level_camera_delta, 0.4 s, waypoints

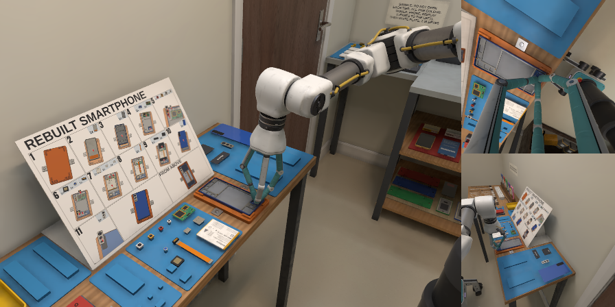R 74 582 698, -10 99 -5, 81 5 -58, 1, tips 0 -5 199, 7 2 200, -7 3 200. Base. Camera 612, 1 54 84, 100 -1 0

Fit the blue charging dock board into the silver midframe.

R499502504501500499499t500502499i494498498m507497498 B500500500
